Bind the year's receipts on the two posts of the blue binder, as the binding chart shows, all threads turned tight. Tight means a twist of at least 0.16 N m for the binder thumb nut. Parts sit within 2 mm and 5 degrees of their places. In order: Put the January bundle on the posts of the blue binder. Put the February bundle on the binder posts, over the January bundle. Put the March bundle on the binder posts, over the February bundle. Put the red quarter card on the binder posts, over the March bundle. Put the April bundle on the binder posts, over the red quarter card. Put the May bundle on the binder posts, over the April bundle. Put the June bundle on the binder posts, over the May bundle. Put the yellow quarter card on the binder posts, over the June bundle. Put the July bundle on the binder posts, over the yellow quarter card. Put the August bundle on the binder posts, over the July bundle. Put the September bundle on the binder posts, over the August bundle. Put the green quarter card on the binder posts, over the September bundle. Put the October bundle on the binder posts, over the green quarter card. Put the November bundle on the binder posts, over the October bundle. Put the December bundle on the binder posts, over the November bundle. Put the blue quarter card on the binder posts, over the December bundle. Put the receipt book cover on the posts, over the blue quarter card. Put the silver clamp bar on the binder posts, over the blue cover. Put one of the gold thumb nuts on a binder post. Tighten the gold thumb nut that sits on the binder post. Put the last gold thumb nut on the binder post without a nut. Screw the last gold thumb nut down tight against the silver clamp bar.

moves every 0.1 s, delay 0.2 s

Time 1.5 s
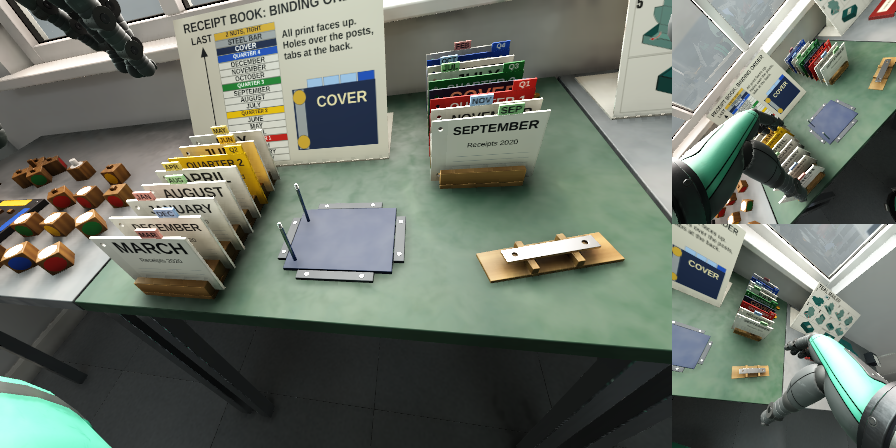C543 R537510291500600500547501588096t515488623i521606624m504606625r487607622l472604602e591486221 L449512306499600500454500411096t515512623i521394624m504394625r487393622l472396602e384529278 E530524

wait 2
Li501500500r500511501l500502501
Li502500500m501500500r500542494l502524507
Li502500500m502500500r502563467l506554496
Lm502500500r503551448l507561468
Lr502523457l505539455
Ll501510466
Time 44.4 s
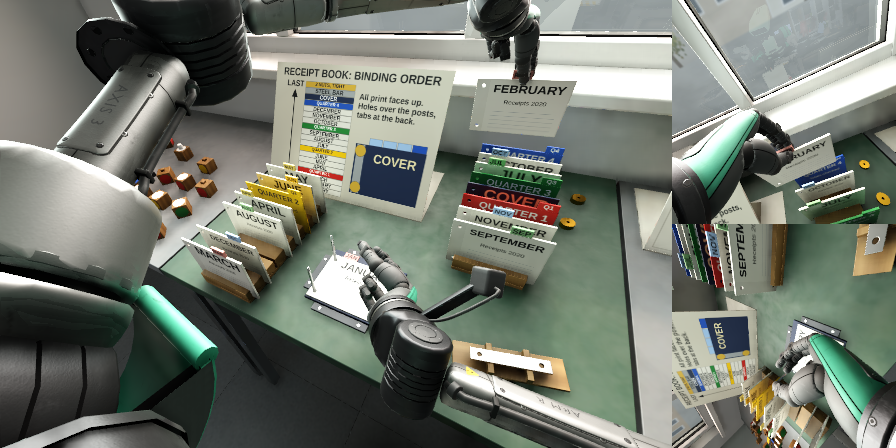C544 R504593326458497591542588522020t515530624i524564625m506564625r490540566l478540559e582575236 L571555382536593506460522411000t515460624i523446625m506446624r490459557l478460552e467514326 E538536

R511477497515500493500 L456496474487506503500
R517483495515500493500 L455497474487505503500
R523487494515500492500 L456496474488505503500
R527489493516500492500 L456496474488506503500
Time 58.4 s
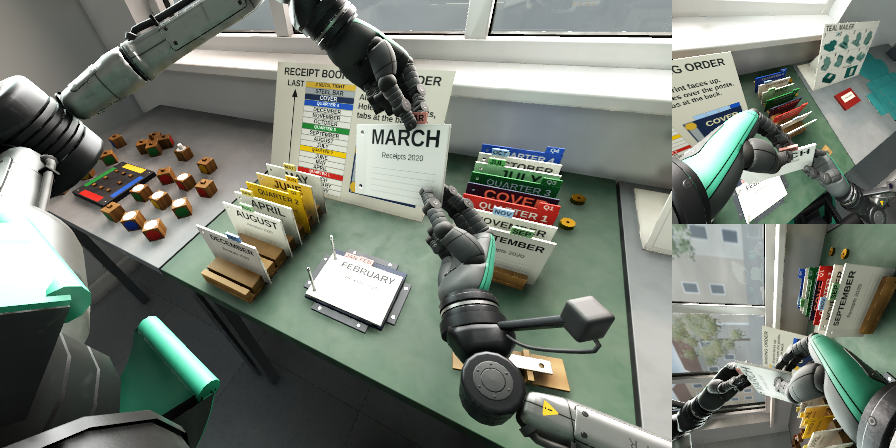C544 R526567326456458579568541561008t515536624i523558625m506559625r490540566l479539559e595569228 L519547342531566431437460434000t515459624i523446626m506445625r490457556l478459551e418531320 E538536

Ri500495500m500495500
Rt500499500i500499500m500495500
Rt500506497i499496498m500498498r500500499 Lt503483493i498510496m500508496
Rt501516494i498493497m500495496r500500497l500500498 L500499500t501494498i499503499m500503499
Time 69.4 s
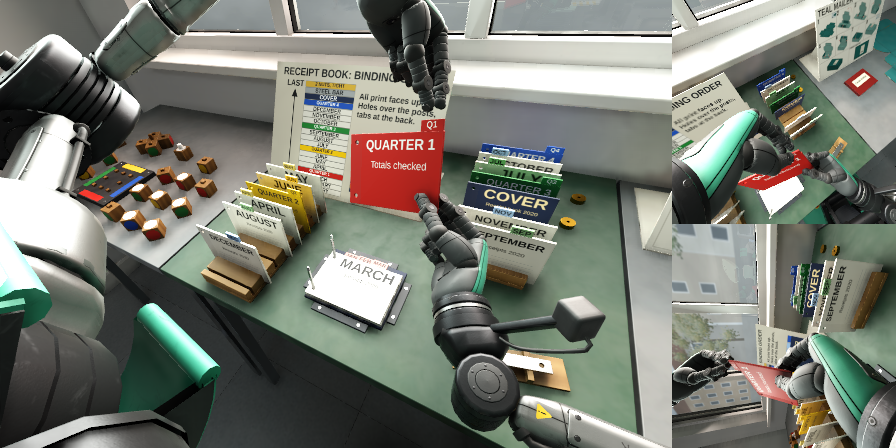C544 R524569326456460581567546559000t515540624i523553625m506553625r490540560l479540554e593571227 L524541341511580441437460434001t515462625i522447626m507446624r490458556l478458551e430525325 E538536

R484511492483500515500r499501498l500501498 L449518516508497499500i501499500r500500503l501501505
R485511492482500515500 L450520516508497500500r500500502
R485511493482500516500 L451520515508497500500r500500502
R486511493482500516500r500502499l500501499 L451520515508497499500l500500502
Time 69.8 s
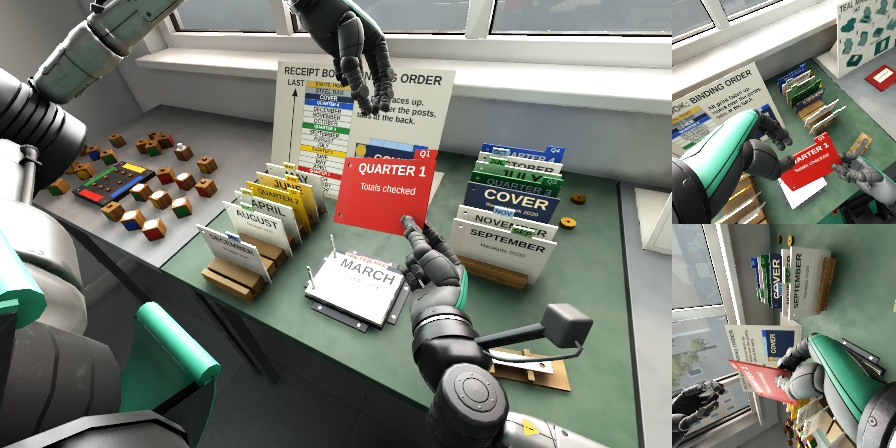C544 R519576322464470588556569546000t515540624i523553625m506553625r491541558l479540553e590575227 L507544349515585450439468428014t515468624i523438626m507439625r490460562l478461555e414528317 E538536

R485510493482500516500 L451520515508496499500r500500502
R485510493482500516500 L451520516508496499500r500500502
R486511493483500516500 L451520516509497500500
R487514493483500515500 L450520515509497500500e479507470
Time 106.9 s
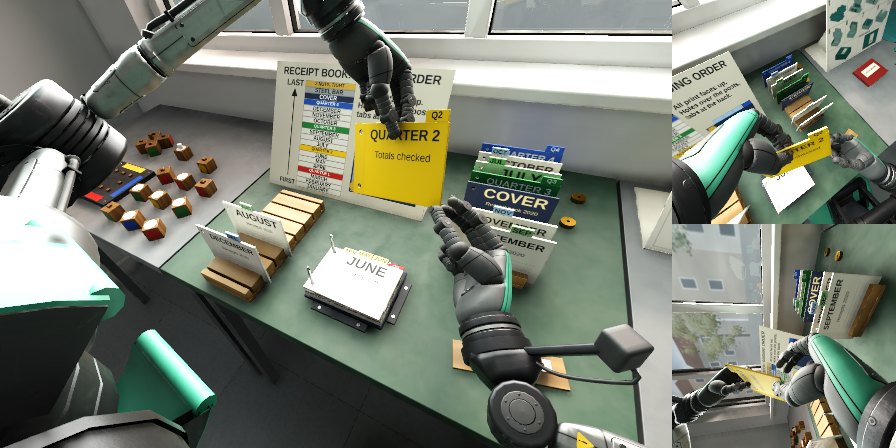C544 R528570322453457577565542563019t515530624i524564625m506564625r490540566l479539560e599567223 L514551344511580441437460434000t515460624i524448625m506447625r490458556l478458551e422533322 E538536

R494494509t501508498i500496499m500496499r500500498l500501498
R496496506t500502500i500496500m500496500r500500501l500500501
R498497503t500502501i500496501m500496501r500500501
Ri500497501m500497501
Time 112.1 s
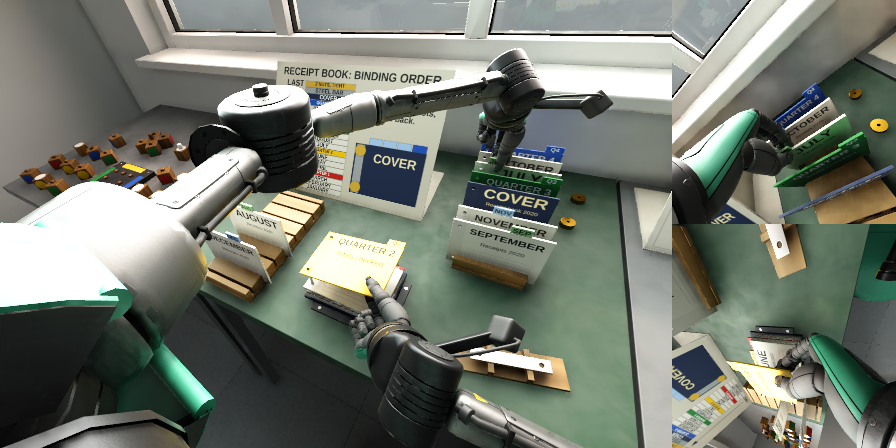C544 R504602315474511596510599491000t515540624i523552626m507553625r490543556l478542551e581582230 L570594376500600500454500411000t515460624i524447625m507447625r490460563l479461557e478540326 E538536

R499509503493500492500i498489495 L499467499r500500497l500500498
R498506503490500492500 L499459500
R499502503490499493500 L499452500r500499497l500499498e502477500
R499499503493499495500t501516493i498490496m499492496 L499448500e504474499
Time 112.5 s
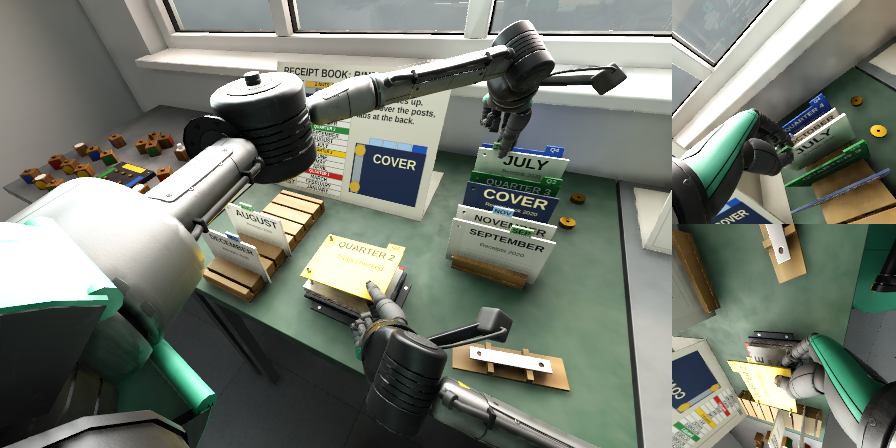C544 R504606316475521595519597484000t516540624i524553626m507552625r490543556l478542551e579581233 L570583376500600501454501411000t516460624i524447625m508447625r490460560l479460554e477538326 E538536

R499499503496500498500t500505498i499496499m499497499 L495448498499500501500
R498501502t499499500i499500500m500501500 L487452495497501501500r500499499l500499498
Rt499498501i499500500 L472467490493503501500
Rt499498500i499501499m500502499 L458483485490504501500
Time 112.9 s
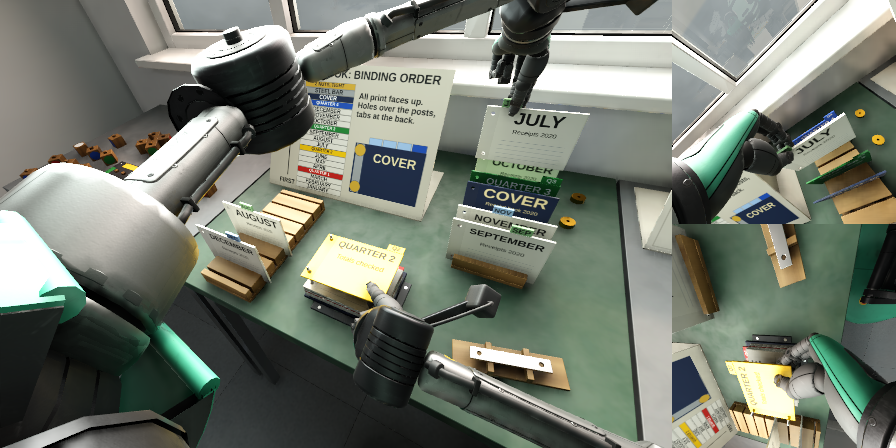C544 R504606316476530592524594475000t516540624i525555626m507553625r490543556l478542551e576579237 L568562376500600500454500411000t516460624i524447625m508447625r490459557l478459552e478528326 E538536

R498500502t500498500i499502500 L451493483488505501500r500499499e454500509
R500500501t500495500i500507500m500506500r500499501l500499501 L450495481488505501500
R507500498t499493500i500507499m500507501r500500503l500500503 L451495480488505501500
R513500497t499496500i500504499m500508501r500499504l500499504 L451497480487506501500
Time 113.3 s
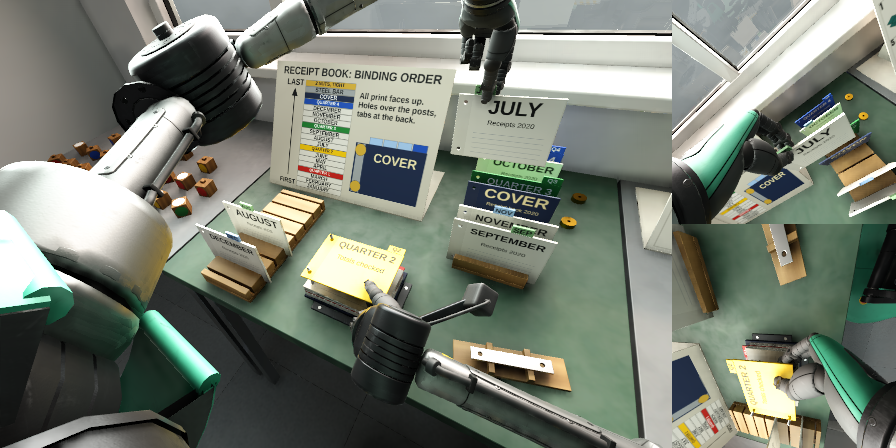C544 R503606316476531592524594475004t516537624i524557626m507555624r490543556l478542551e576579237 L551554369499599487448488415000t516460624i524447625m508447625r490458556l478459551e463525328 E538536

R516501496i500501500m500508502r500497505l501498506 L450497481487506502500
R516501496i500499500m500506501r500498506 L450497481487506502500
R515500497m500505501l500500502 L450496481487506502500e461502492
R513498497501500499500m500501500r500501503l500500502 L452496481487505501500
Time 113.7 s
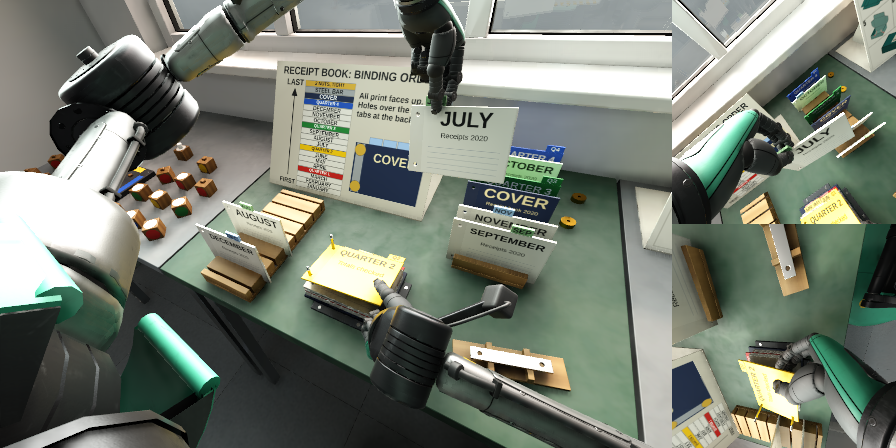C544 R508606315476531592524594475014t515532624i524562626m506561625r490541560l478541555e579578235 L532552361496596473443476422000t516460624i524447625m508447625r490458556l478459551e444528329 E538536

R509494498504499497500m500497500r500500502 L459496484489504501500
R503489499508498495500 L469498488492504501500
R500485499512498494500l501499501 L483499493495502501500
R501482499515497493500
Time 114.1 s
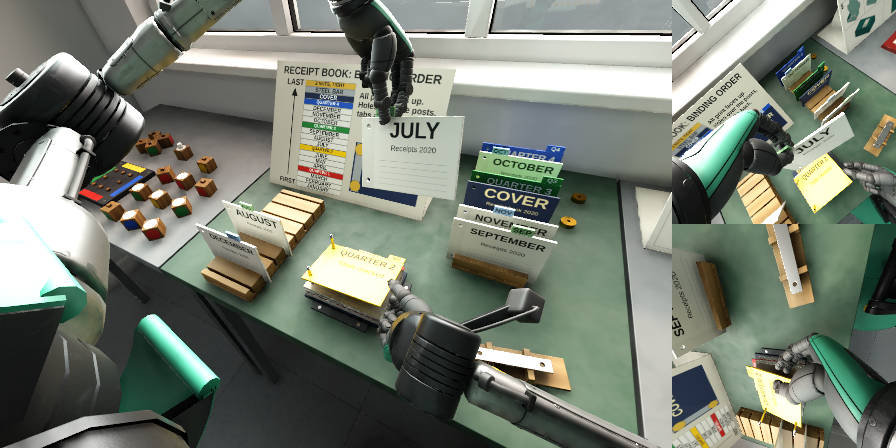C544 R513605314476529593526594478015t515532624i524561625m507564626r490541565l478540559e584577232 L513550352492591459437463431000t516460624i524446625m508447625r490458556l478459551e429529325 E538536

R502481499516497492500
R503481500515497491500 Lm497512494r499499499
R505483501515497491500
R508484502515497491500t500499500i500501500m500501500
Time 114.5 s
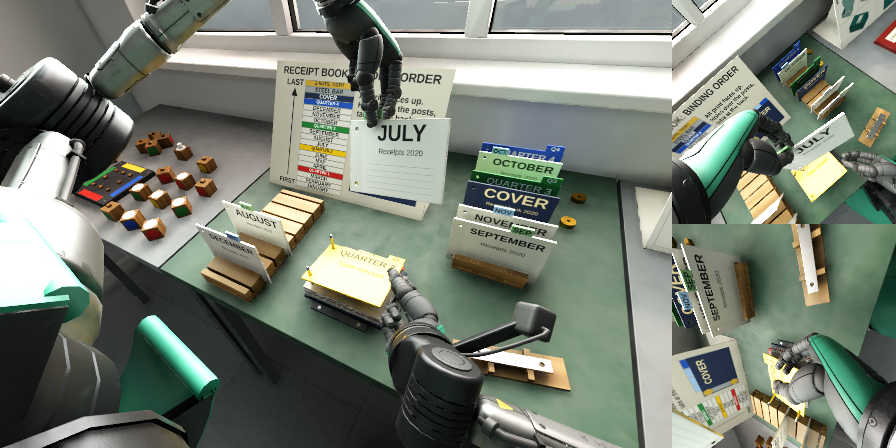C544 R513597314474510596538593500014t515532624i524561625m507562626r490540566l479539560e586575231 L508550351491589455437460434000t516460624i524446625m507447625r490458556l478459551e426529324 E538536

R510484502515497492500 Lm502510495
R512485502515497492500e512496489
R513485502516496492500
R513485502516496491500t500499500i500501500m500501500
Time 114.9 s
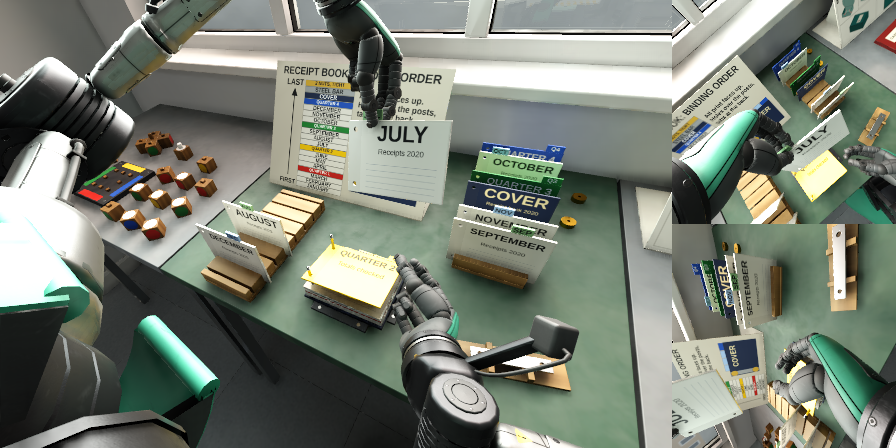C544 R517589315469493595549584522016t515532624i524562625m507562626r490540566l479539560e590572230 L508550351491589455437460434000t516461624i524446625m506448625r489457556l478459551e426529324 E538536

R513485503515497491500
R513485503515497492500i500501500
R513485503515497492500
R514485503515497492500t500499500i500501500m500501500
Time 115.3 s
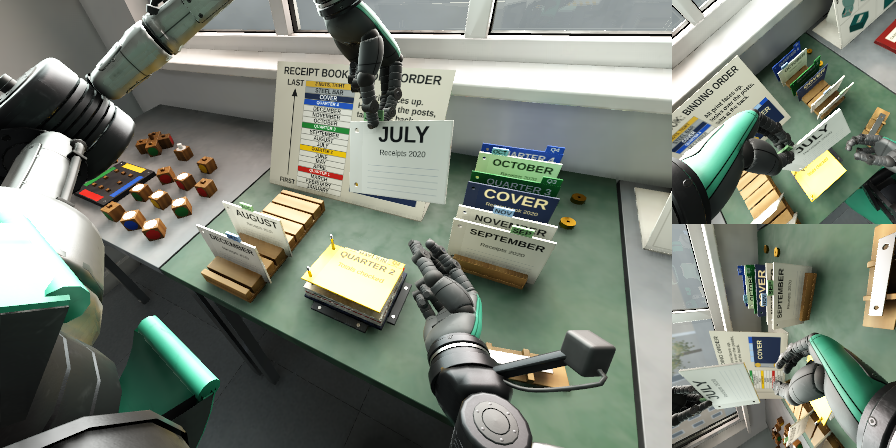C544 R522582316462477590557570542017t515531624i524563625m507563626r490540566l479539560e595570225 L508550351491589455437460434000t517461624i524446625m508448625r489457556l478459551e426529324 E538536

R514485504515497492500
R513486503515497492500
R511488502513497493500
R508491502509498495500 Lt500478491m497510494
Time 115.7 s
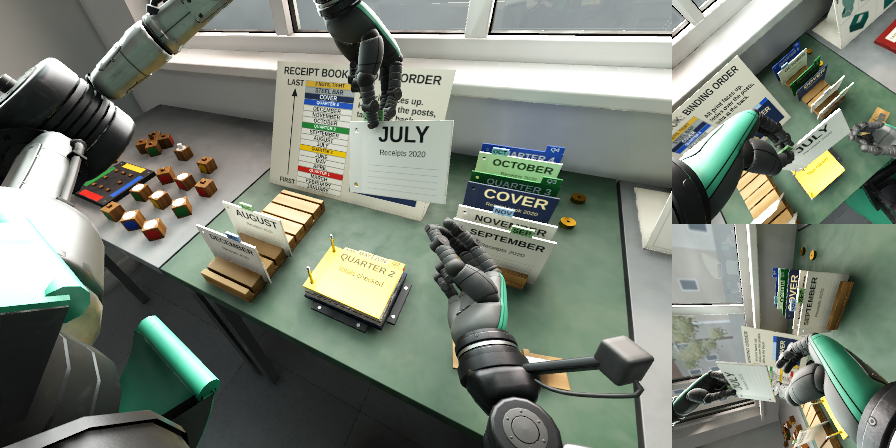C544 R528575318455462581562552559019t514530624i524564625m507564626r490540566l479539560e599567222 L508550351491589455437460434000t517461624i524446625m508448625r489457556l478459551e426529324 E538536

R504495501505499497500
hold
R500499500
hold
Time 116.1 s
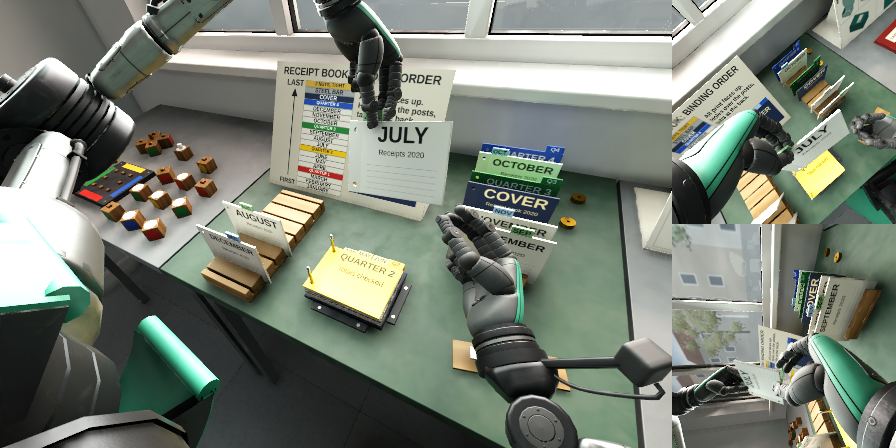C544 R530572318450457575563540566019t514530624i524564625m507564626r490540566l479539560e601566219 L508550351491589455437460434000t516461624i524446625m505448625r489457556l478459551e426529324 E538536

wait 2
R499501509502496503500
R498502518503492506500t501501500i500499500m500499500
R496500522502492506500
R494496520502495504500t500503500i500497500m500497500
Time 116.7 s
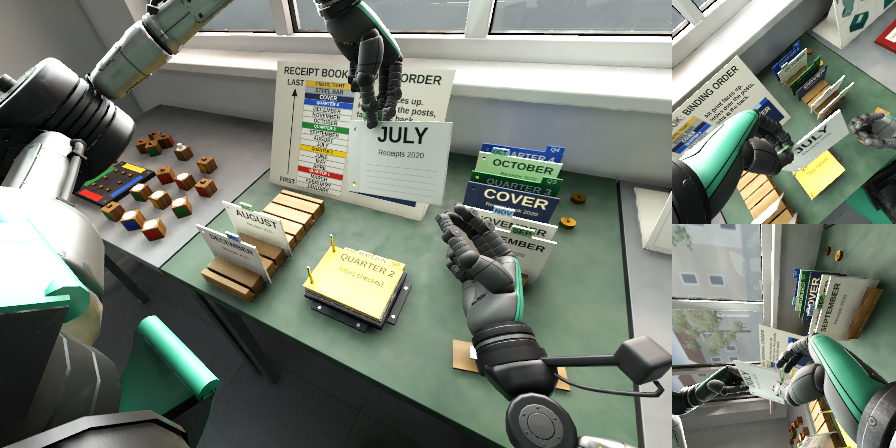C544 R530572319450456574563540566019t514530624i524564625m507564626r490540566l479539560e601566220 L508550351491589455437460434000t516461624i524446625m505448625r489457556l478459551e426529324 E538536

R492493516t500506499m500497499l500500499
R492493511500499500500t500502500m500497500l500500499 Lt500479491
R495494507t500504500i500495500m500495500l500501500
R497496503i500495500m500495500l500500501
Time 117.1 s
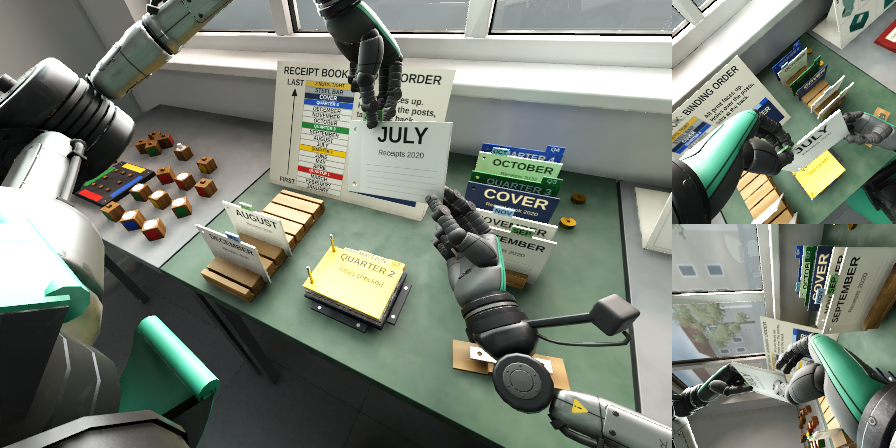C544 R528570328446449567553542574014t515533624i524562625m507562625r490540566l479539560e598566225 L508550351491589455437460434000t516461624i524446625m505448625r489457556l478459551e426529324 E538536

Rt500504500i500494500m500494500
Rt500504500i500494500m500495500
R500500500t500504500i500494500m500495500
Rt500501499i499498499m500499499
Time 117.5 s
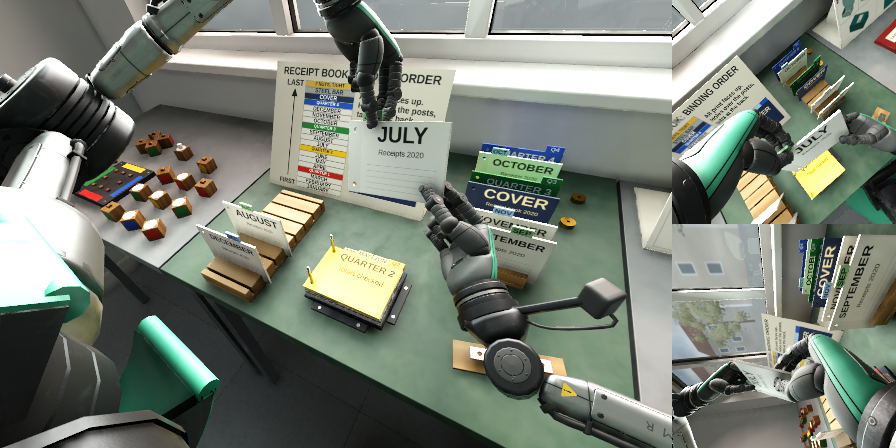C544 R526569330446450567553542574005t515536624i524556626m507556625r490540566l479539560e597566227 L508550351491589455437460434000t515461624i524446625m505448625r489457556l478459551e426529324 E538536

Rt501510496i498496497m499496497r500500499l500500498
Rt502519492i498493496m499492495r500500497l501500497 Lt499484494i498507497m501508496
Rt503523491i498490496m499490495 L500499501t500494498i499503499m500503499
Rt503521491r500500497l501501497 L500497501t500501500i500499500m499500500
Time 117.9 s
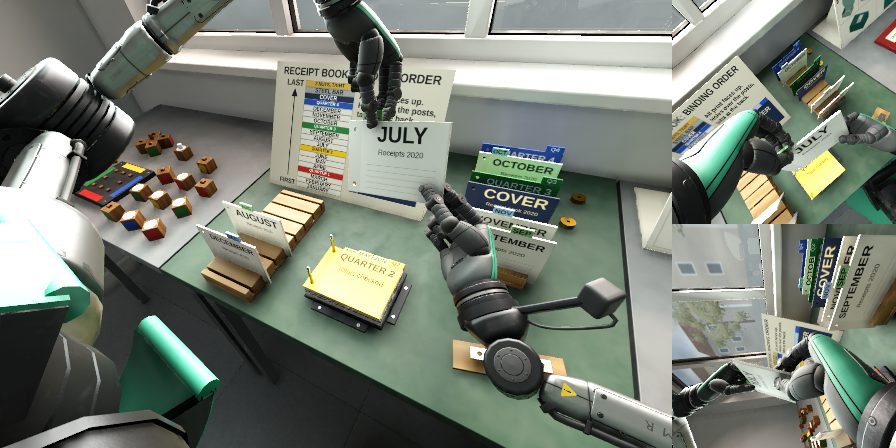C544 R526569330446450567553542574001t515537624i523553625m507554625r490540566l479539560e597566227 L508550351491589455437460434000t515461624i524446625m505448625r489457556l478459551e426529324 E538536

Rr500500497 L500496502t500501500m499499500
R500502498500500501500t502520492r500500497l500500498 L500494503t500499500m500500499
R497510494498500502500r500500497l500500498 L500485507t500499500m500500499
R494517489494501504500 L497479511501500500500t500503500i500496500m500496500
